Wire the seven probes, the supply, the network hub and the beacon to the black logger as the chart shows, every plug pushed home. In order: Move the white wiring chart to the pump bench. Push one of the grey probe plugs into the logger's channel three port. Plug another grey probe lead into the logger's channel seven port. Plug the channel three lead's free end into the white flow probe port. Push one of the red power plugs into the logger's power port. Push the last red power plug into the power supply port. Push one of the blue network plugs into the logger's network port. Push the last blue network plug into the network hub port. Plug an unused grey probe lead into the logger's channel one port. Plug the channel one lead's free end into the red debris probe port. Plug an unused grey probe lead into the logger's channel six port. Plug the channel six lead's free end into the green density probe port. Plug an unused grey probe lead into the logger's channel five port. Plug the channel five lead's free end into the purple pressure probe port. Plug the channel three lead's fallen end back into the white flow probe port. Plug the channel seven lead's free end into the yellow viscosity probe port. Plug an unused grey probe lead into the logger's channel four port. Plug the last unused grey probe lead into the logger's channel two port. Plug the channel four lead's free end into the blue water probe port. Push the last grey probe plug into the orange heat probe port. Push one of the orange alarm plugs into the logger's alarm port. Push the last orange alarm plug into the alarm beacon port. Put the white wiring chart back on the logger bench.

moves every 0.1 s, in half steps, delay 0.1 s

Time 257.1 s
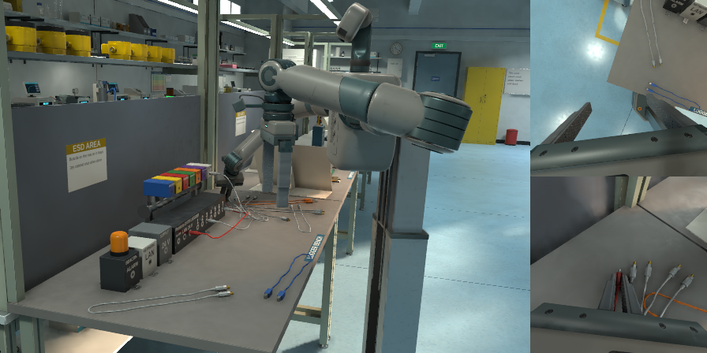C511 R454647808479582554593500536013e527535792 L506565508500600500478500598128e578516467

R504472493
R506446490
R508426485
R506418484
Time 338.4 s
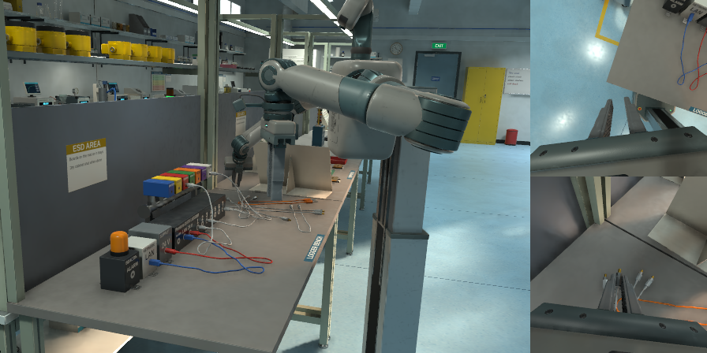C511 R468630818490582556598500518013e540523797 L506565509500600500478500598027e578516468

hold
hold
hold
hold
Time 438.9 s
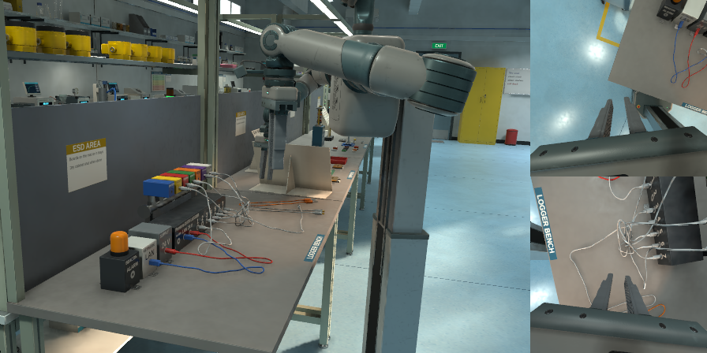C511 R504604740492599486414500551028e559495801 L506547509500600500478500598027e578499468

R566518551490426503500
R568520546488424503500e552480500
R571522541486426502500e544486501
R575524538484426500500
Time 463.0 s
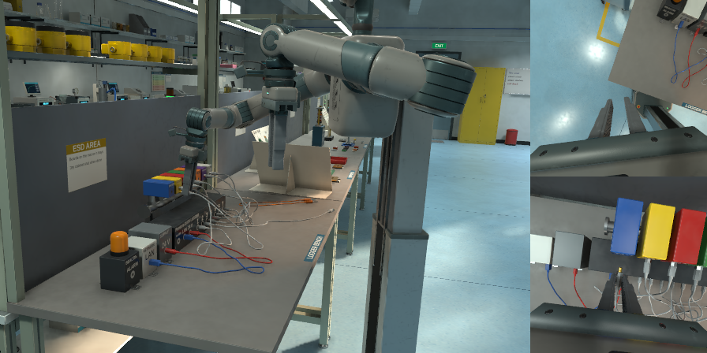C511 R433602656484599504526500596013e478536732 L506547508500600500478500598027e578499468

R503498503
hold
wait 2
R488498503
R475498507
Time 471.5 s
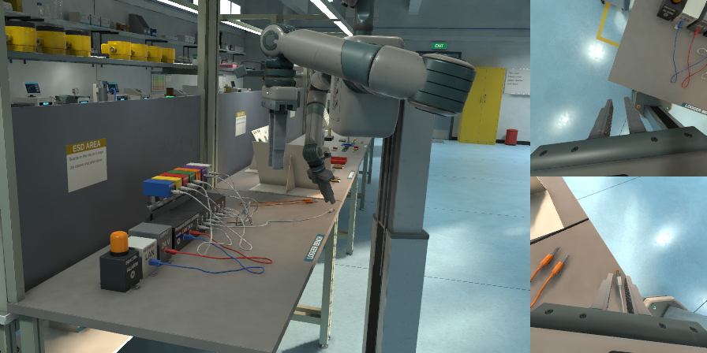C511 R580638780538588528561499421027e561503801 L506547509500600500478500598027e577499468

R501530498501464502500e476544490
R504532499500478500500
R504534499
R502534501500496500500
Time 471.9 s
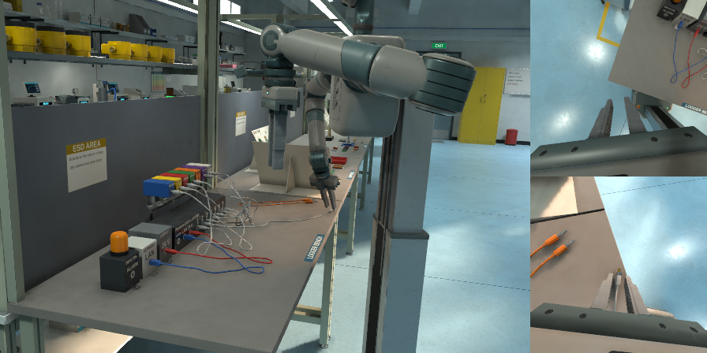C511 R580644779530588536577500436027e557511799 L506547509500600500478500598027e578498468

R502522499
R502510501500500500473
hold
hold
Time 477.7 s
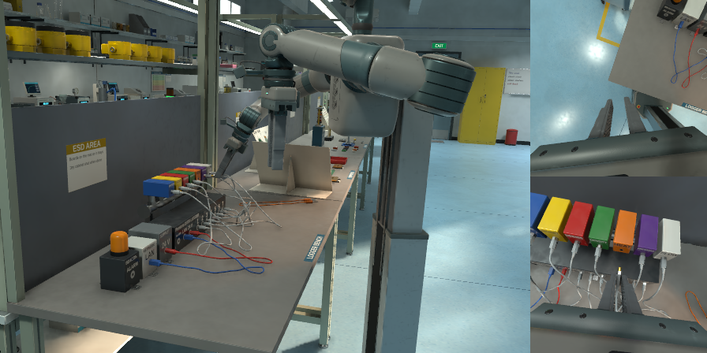C511 R454597713455589512525499597013e515518783 L506547508500600500478500598027e578498468

R474520509
R489510505
hold
hold
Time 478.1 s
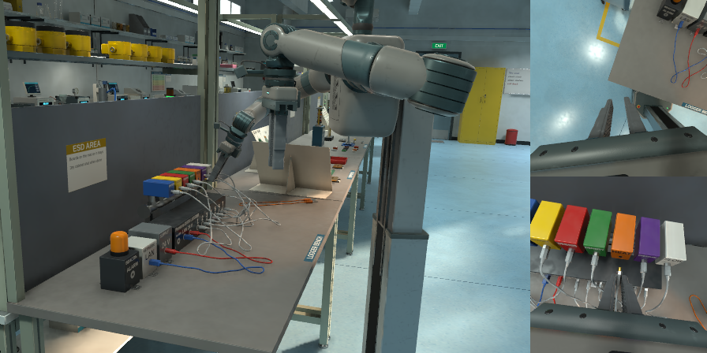C511 R449601714455588513527500596013e512521781 L506547509500600500478500598027e578499468

hold
hold
hold
hold
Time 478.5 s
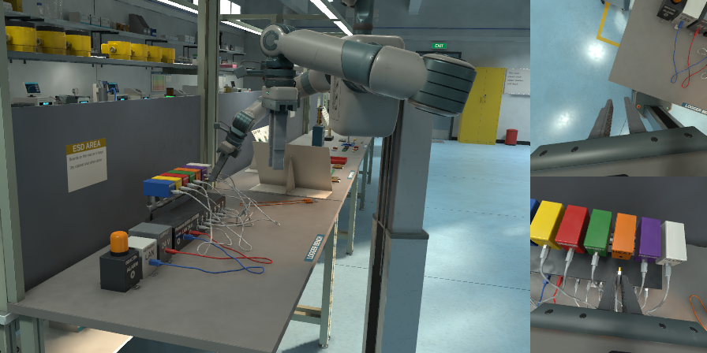C511 R449601714455588513527500596013e512521781 L506547509500600500478500598027e578499468

hold
hold
hold
R487498506
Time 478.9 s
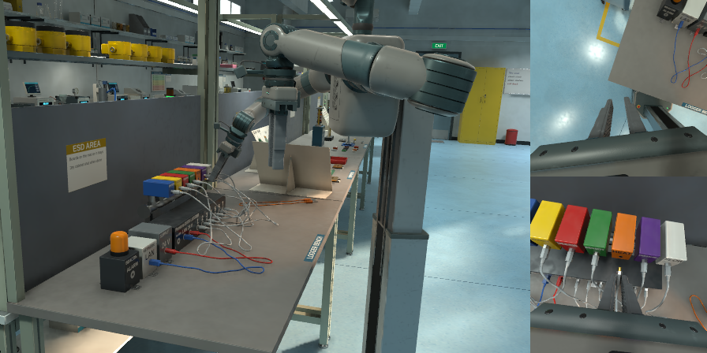C511 R449601714455588513527500596013e512521781 L506547509500600500478500598027e578499468

R475500507
R467500507
R467498507
R471498508
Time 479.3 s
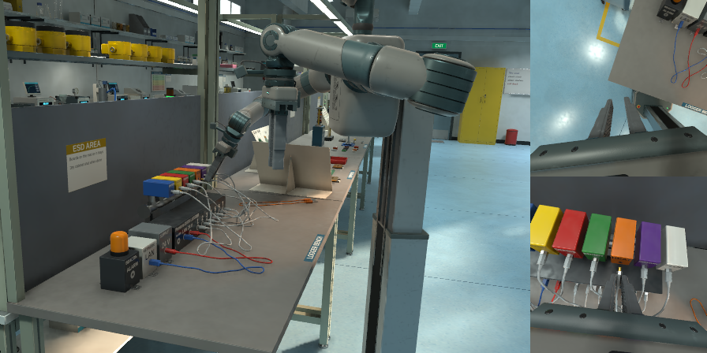C511 R444601715455588513527500596013e511521780 L506547509500600500478500598027e578499468

R477498508
R481498507
R474498509
R472500510
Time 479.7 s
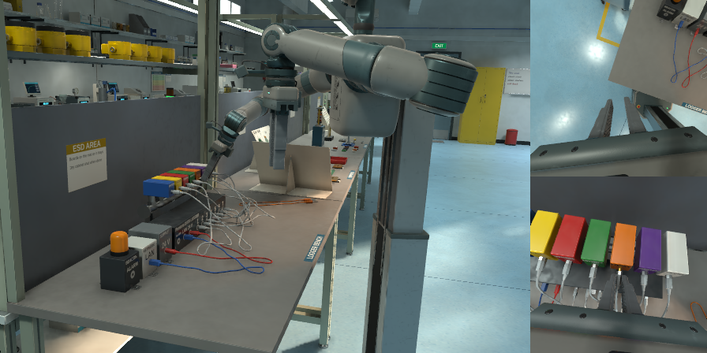C511 R441601716455589513527500596013e510520780 L506547508500600500478500598027e578499468

R474500509e491492498
R477500508
hold
hold
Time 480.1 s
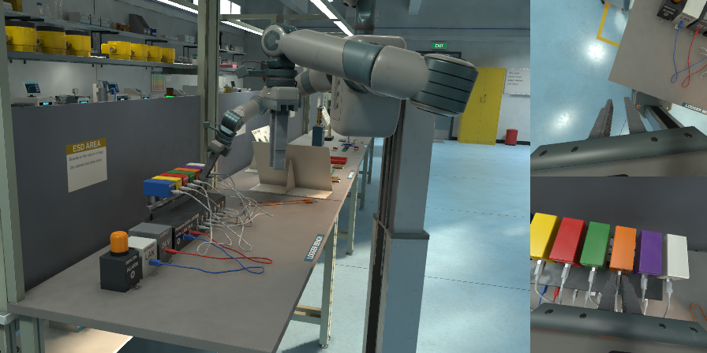C511 R440601716457589512527499596013e509519779 L506547508500600500478500598027e578498468

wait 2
R487500506
R495500504500500506515
hold
R499502502
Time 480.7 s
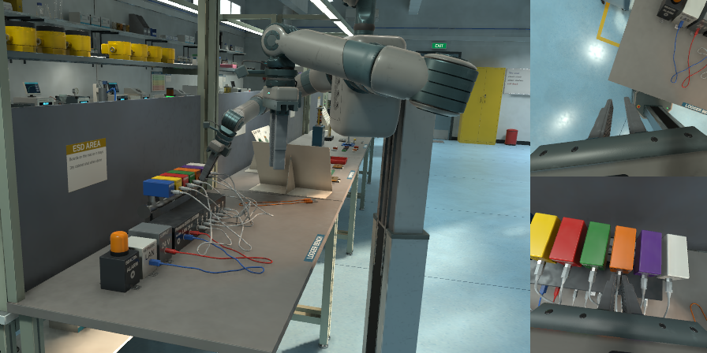C511 R439601716456589513527500596021e509519779 L506547508500600500478500598027e578498468

R505498503501500502500
hold
hold
hold
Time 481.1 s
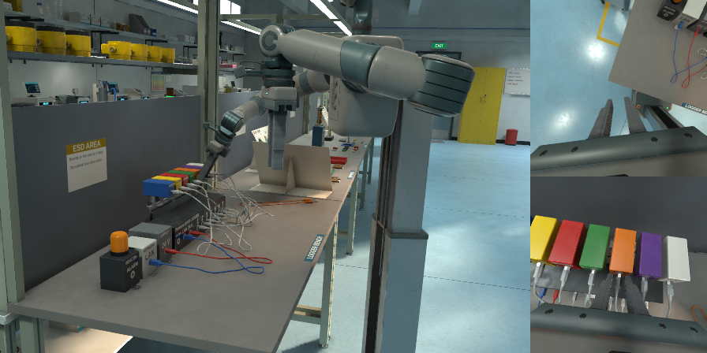C511 R438601717455588513527500596028e509519780 L506547509500600500478500598027e578499468

hold
hold
hold
hold
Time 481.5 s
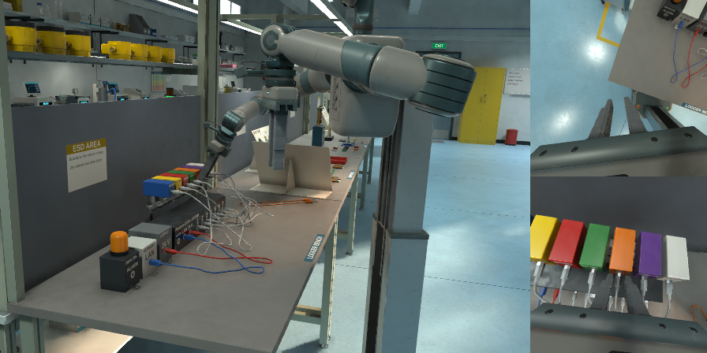C511 R439601717455588513527500596028e509519780 L506547509500600500478500598027e578499468

hold
R503498503
hold
hold
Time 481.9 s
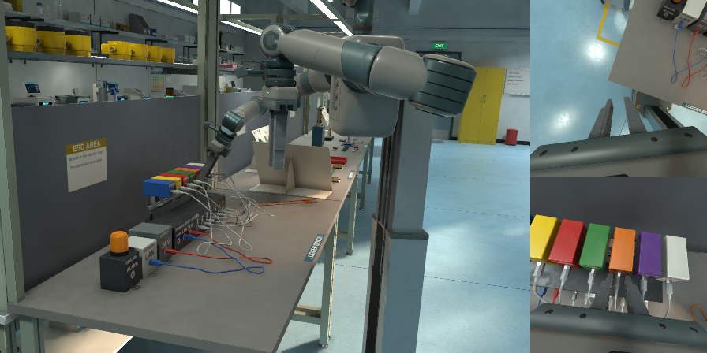C511 R439601717455588513527500596028e509519780 L506547509500600500478500598027e578499468

hold
R512482499
R524464496
R541450489
R556450485
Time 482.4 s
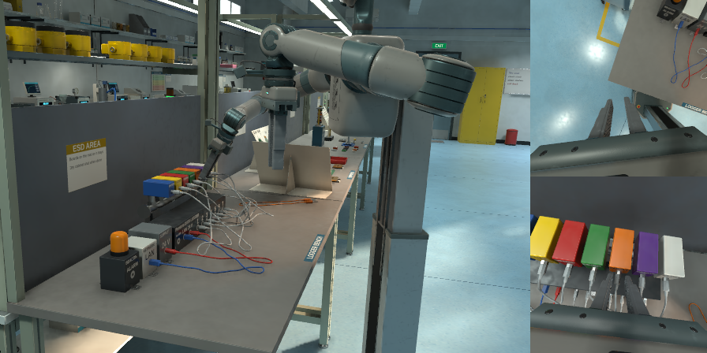C511 R441597716455588513527500596028e510518781 L506547509500600500478500598027e578499468

R586460481500502500500
R612474484499504498500e523498515
R619488511499516498500e532498518
R612496546499530496500
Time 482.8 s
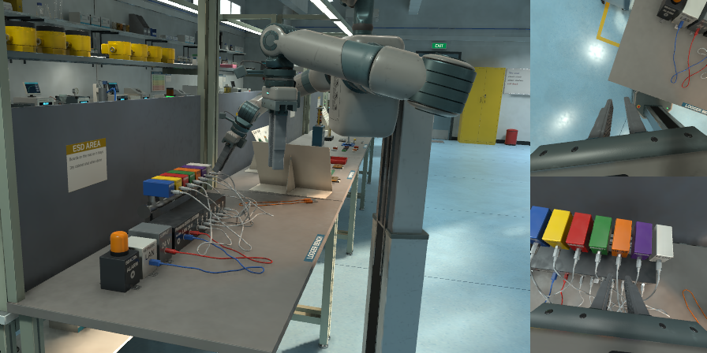C511 R457591713455588513528500596028e514517783 L506547509500600500478500598027e578499468

R597502590498544494500
R588506619498554492500
R582508635496560493500
R580508640496562493500
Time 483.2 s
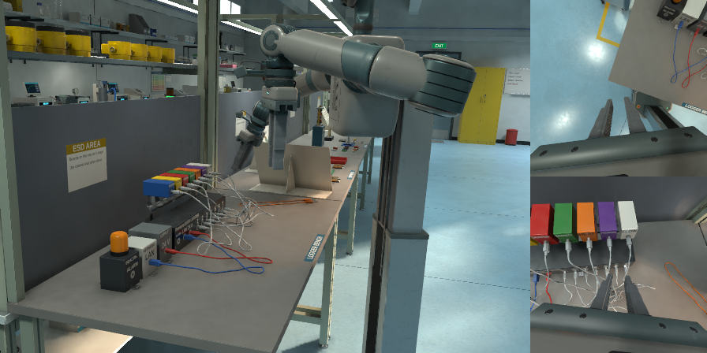C511 R474591729463590523554500584028e525514790 L506547509500600500478500598027e578499468

R580508640494564493500
R579508638494564493500
R580508636494562493500
R580508636495562495500
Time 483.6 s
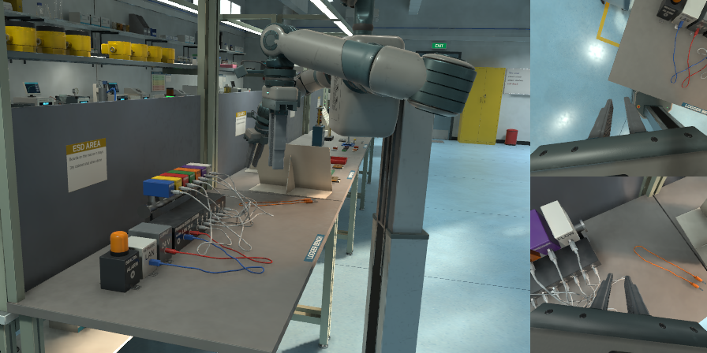C511 R488593754478592532582500557028e545503798 L506547509500600500478500598027e578499468

R580506634493562498500
R580506634493562498500
R580506634491562498500e588438503
R579508632491562498500
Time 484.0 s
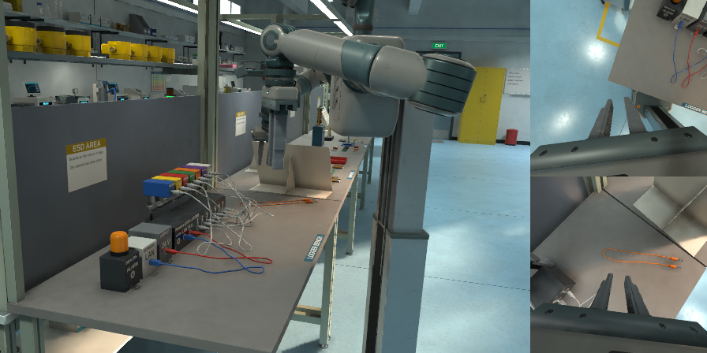C511 R502594779493594534598500522028e563490801 L506547509500600500478500598027e578499468

R579508630492564500500
R578506628492562500500
R573504623494558502500
R566504613494552502500
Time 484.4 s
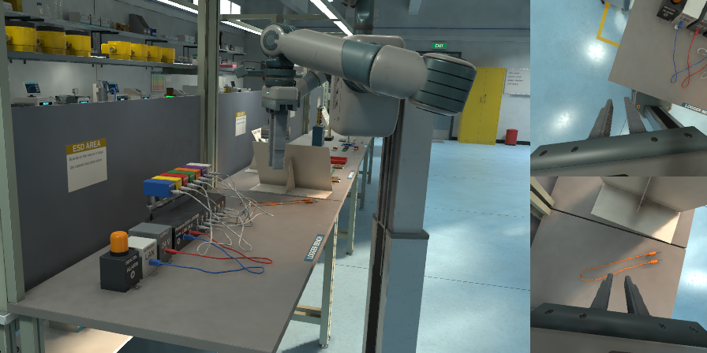C511 R516596802505596528598500482028e576481801 L506547509500600500478500598027e578498468

R553504587496542501500
R538502562496530501500e520496497
R522500534499516502500
R510498514
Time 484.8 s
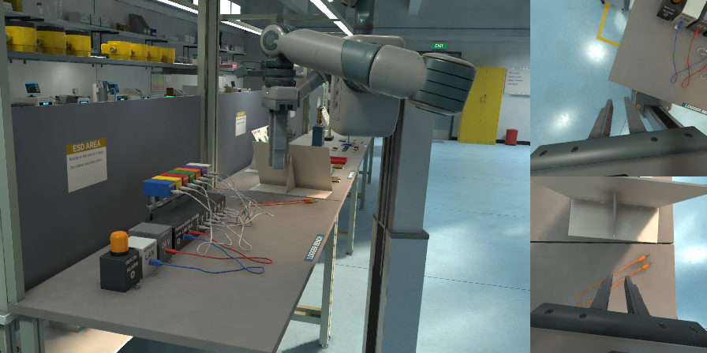C511 R525597817511597523591499458028e582477800 L506547509500600500478500598027e578498468

hold
hold
hold
hold
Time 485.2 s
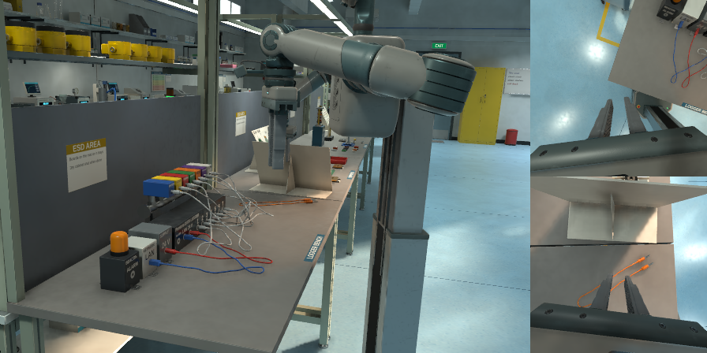C511 R525597818511597523590500457028e583477800 L506547509500600500478500598027e577499468

hold
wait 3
B501504498
B503514494
B507528487
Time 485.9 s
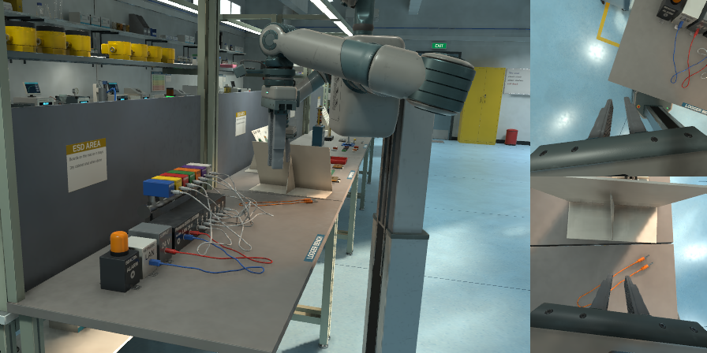C511 R526597818511597523590500457028e583477799 L505547509500600500478500598027e577499467

B510541481
R498490486 B512551476
R498492488502500499500 B514556474
B514556474
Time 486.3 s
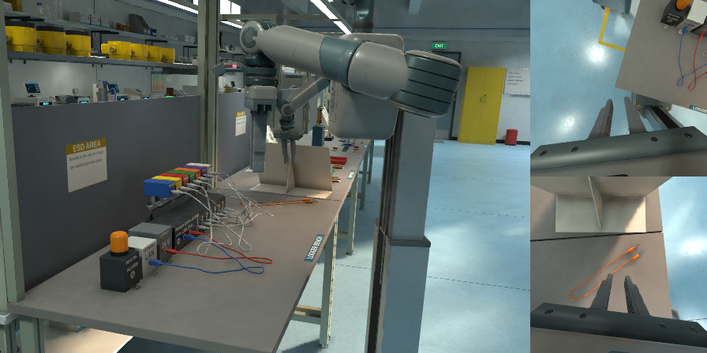C511 R533597802512597523587500451028e589477783 L493547494500600500484500599027e565499452

B513551476
B510542480
B507529486
B503514493
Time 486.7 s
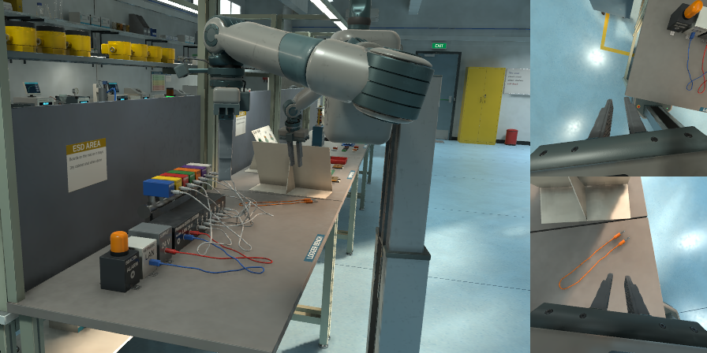C511 R539596783514596522584500446028e593477760 L479548479500600500491500600027e546498431

hold
hold
hold
hold
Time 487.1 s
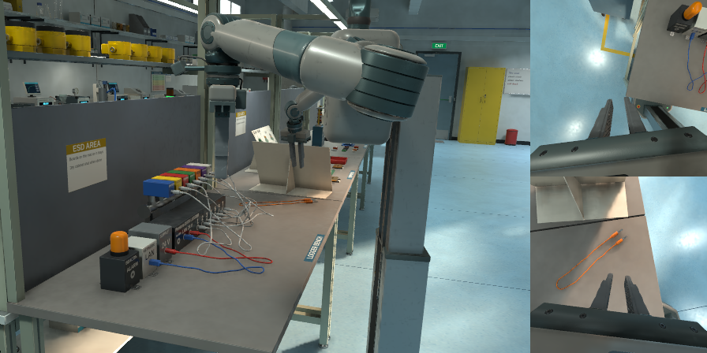C511 R541597783514597522584500445028e594477756 L478547480500600500492500600027e543498428

hold
hold
hold
hold
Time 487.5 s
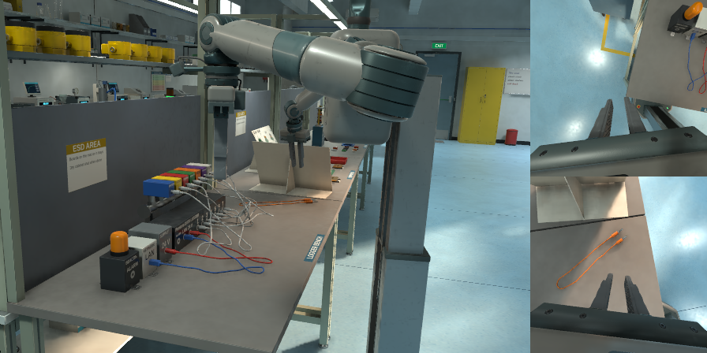C511 R540597782514597522584500445028e594477757 L478547479500600500492500600027e543499429

hold
hold
hold
R507506510504508498500
